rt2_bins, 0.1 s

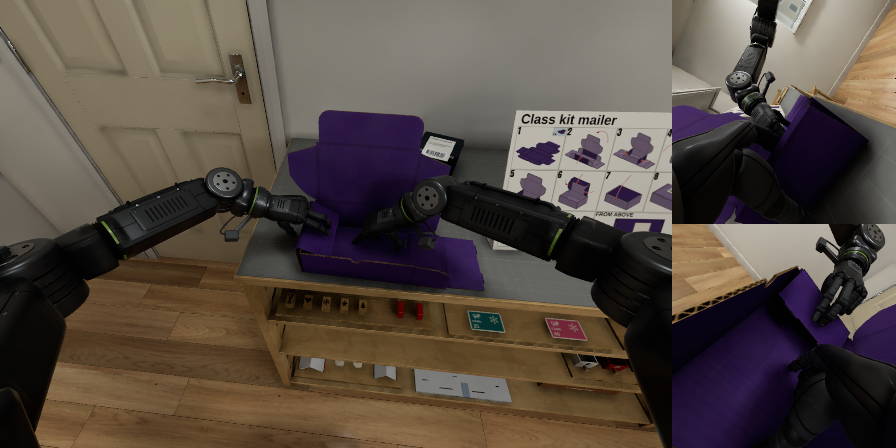R 570 -38 11, 15 -3 -99, 10 99 -2, 60, tips 12 -9 102, 13 91 103, 5 36 62, -8 33 56, -18 32 50. L 561 114 50, 26 -39 -88, 10 92 -38, 74, tips 12 4 105, 20 -83 106, 5 -83 105, -8 -33 55, -18 -33 50. Base. Head 6 46. Camera 125 9 530, 69 7 -72, 11 -99 0

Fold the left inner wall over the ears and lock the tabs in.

0 128 128 128 128 128 128 112 128 128 128 128 128 128 128 128 128 128 128 128 128 128 128 128 128 128 128 128 128 24 128 128 128 128 128 128 128 128 128 128 128 128 128 128 128 128 128 128 128 128
